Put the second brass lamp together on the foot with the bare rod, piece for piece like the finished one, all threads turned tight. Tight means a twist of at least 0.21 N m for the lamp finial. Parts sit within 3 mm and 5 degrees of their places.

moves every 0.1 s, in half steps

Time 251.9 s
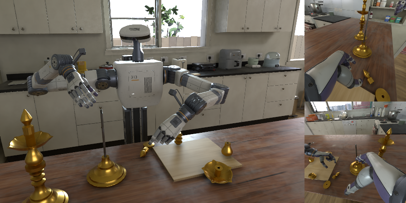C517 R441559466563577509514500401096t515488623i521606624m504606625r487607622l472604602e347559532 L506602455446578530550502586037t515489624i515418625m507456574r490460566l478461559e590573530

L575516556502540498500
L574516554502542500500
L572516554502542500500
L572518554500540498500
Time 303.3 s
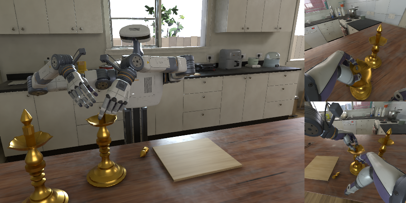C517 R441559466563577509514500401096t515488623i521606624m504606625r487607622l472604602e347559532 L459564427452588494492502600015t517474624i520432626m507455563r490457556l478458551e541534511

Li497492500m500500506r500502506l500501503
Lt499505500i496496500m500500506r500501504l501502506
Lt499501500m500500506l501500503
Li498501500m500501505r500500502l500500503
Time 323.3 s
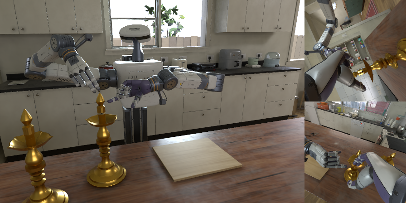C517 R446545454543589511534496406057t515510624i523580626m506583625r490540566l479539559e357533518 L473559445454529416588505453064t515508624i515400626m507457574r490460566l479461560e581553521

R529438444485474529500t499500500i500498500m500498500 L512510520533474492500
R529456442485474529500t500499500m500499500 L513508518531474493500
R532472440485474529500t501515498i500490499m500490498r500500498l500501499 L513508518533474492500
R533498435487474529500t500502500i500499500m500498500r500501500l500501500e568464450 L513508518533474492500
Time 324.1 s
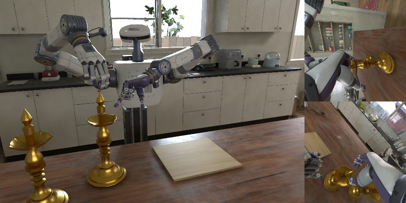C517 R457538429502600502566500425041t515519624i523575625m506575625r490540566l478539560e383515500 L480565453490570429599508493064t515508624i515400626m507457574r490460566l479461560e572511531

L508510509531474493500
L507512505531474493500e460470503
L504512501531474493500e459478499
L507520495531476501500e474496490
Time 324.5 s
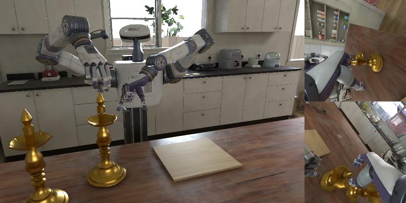C517 R458539428500600500568500427043t515518625i523576625m506576625r490540566l478539560e385515499 L482568454504584445599502512064t515508624i515400626m507457574r490460566l479461560e564505532

L510524488528476511500e491514485
L510532478525476518500e503528479
L509536468524476522500e503538473
L503538461524476524500
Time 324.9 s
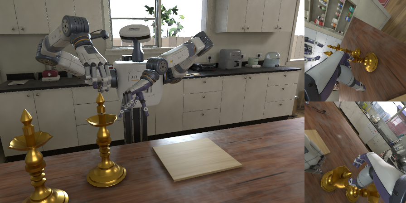C517 R458539427500600500568500427044t515518625i523576625m506576625r490540566l478539560e385515499 L483574451503593463595509529064t515508624i515400626m507457574r490460566l479461560e563510528

L501540457524476524500
L500540455522476523500e504564465
L500540455522476523500
L502540455522476523500
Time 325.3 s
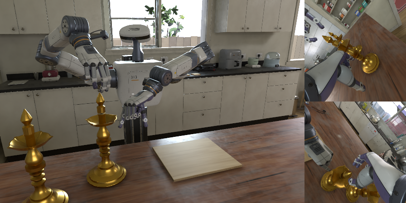C517 R458539427500600500568500427044t515518625i523576625m506576625r490540566l478539560e385515499 L483582443492597478587517546064t515508624i515400626m507457574r490460566l479461560e564522521

L500538455522476523500
L500538455522476523500e495568472
L500540455523476525500e493570473
L502542455524476524500
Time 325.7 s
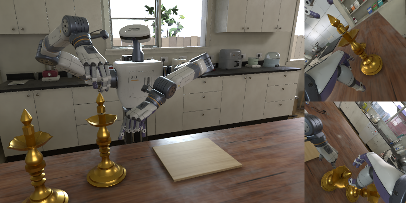C517 R458539428500600500568500427044t515518625i523576625m506576625r490540566l478539560e385515499 L483590435479597492575521563064t515508624i515400626m507457574r490460566l479461560e562535515

L502540455524476522500
L499540460522474523500e482566481
L492542465522474523500
L487540472523474525500
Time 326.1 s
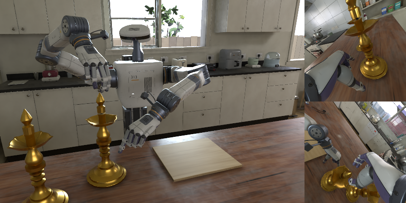C517 R458539427500600500568500427044t515518625i523576625m506576625r490540566l478539560e385515499 L482598427464593503559520578064t515508624i515400626m507457574r490460566l479461560e559548511

L482538479523476525500
L475538486522476523500e480548491
L468538493522476523500e485540495
L464538500524476522500e483536497
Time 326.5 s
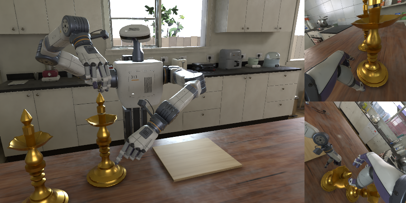C517 R458539427500600500568500427044t515518625i523576625m506576625r490540566l478539560e385515499 L477605424448585510542515589064t515508624i515400626m507457574r490460566l479461560e554557510

L462538505524476522500e488534500
L459536507524474522500e490542500
L457536509522474523500e492542501
L465536508520480519500e488540500
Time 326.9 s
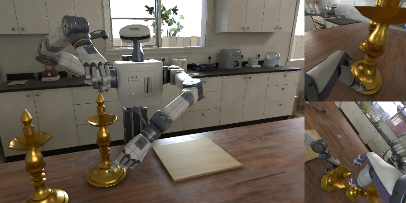C517 R458539427500600500568500427044t515518625i523576625m506576625r490540566l478539560e385515499 L468612425434574513524505597064t515508624i515400626m507457574r490460566l479461560e552564510

L474532504513486514500e488536500
L486530502508492509500e492534503
L492526501e495528505
L500524500e494524503
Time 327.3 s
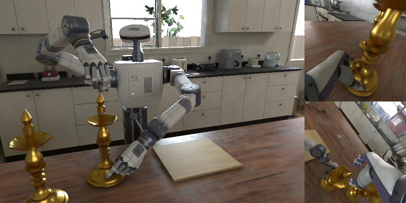C517 R458539427500600500568500427044t515518625i523576625m506576625r490540566l478539560e385515499 L464618426428568513518500598064t515508624i515400626m507457574r490460566l479461560e550571510

L500524500
L500518500
hold
Lt497499500i498499499
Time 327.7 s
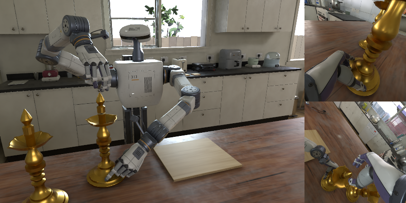C517 R458539428500600500568500427044t515518625i523576625m506576625r490540566l478539560e385515499 L465619426428568512518501598065t517508624i517400626m507457574r490460566l479461560e550574511

Li498499499
Lt496499500i497498499
Lt496498500
hold
R497502494 Lt495498500i497498498
R497502492
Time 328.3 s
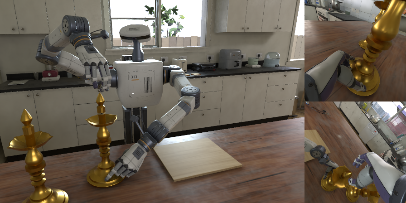C517 R458539428500600500568500427044t515518625i523576625m506576625r490540566l478539560e384515499 L464619426428568512518501598066t517508624i516399625m507457574r490460566l479461560e550574511

Li496498498
Lt494498500
hold
Li497497498
R501512496500496500500t500503499m500499499 Lt495497501i497497498
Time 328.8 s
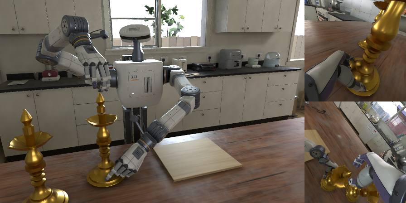C517 R457539427500600500568500427043t515518625i523576625m506576625r490540566l478539560e385515499 L464619426427568512518501598065t516509624i515400625m507457574r490460566l479461560e550573510

R501534496500484500500t500508499i500498500m500497499r500500499l501500499 Li497497498
R499556496500472500500t500502500i501500500m500499500r500500499l501500500 Lt495497500i497496497
R499570496502464500500t500506499i500497500m500498500l500500499 L500514500t494497500i497495497
R499570496502462500500t500497500i500499500m500500501r500500501l500500501 Li497494496
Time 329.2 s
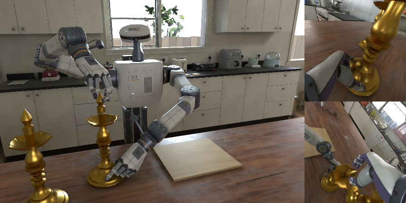C517 R458550427500600500581500442035t515524624i524574625m506574625r490540565l479539559e383520497 L464619426428568513518500598065t515508624i515399625m507457574r490460566l479461560e550573510

R499564496500466500500 Li497494497
R499548496500462500500e502518489 Li497494496
R499528496500446500500 Li498494497
R499510496502428500500 Li498494497
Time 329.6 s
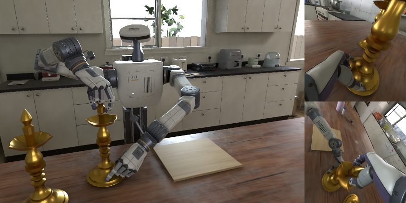C517 R457557427500600500595500470039t515520624i524574625m506574626r490540567l479539560e383525494 L464619426428568513518500598067t516508624i514396624m507457574r490460566l479461560e550573510

R501502496502418500500 Lt494497500
R501502496500414500500t500509500i500491500m500490499
R501502496500414500500t500506500i500497500m500496499r500500499l500500499 Lt497495501i501501500
R500502498500426500500t500501500m500498500 Lt498490503i501509503m500500498r500499498l500499498
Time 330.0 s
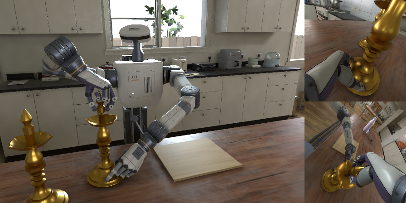C517 R458557427500600500596500527028t515526624i524569625m506568625r490540566l479539560e395528486 L464620426428568513518500598067t517508624i515396624m507457574r490460566l479461560e550573510

R500502498500458500500t500503500i500495500m500496500 Lt499485503i501515504m500500497r500500497l501500497
R500502498500484500500t500498500i500496500m500496500 Lm500500497r500500497l501500497
R498500498i500495500m500495500 Lt497486502m500500497r500500497l501499497
Rt500507499i500497499m500498499 Lt497488502i499511502m500500497r500500497l501500497
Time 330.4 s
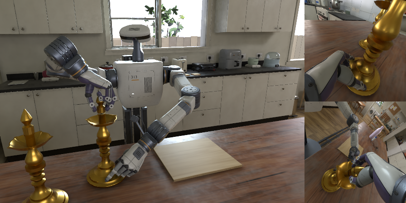C517 R458557427500600500592500539026t515524624i524565625m506564625r490540566l478539559e401529483 L465620426428568513518500598064t518507625i516398625m507457570r490460562l479460556e550573510

Rt502524493i499490497m500491496r500500498l501500498 Lt497490502i499509502m500500497r500500497l500500498
Rt504537485i498484494m499485492r500500497 Lt497492502i499508502m500500497r500500497l500500498
R500500498500510500500t504538482i497483493m499483492r500500497l501500497 Lt497494501i499506501m500500497l500499498
R502500498500550502500t503537483i497482493m499483492r500500497 Lt497495501i499504501m500499498r500499499
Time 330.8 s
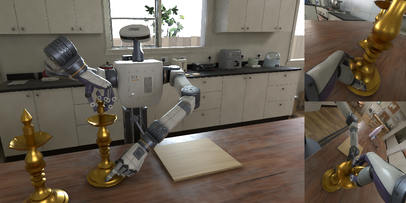C517 R457558427500600500594500534018t516530623i523563624m505563624r490540563l479539556e401529484 L465620426428568513518500598065t518508624i516398625m507457566r490460559l479460553e550574510

R502500498500590502500t503535484r500500497l500500498 Lt497493502i499506502r500498500l500499500
R502500498500614500500t502533486i498484495m500485494r500500497l500500498 Lt497494501i499506501
R502500498498618498500t502529489i498487496m501487495r500500497l500501498e422458566 Lt497495501i499505501m500500501l500500501
R502500498498612498500t501525491i498489497m501489496r500501497l500501498 Lt497491502i499508502
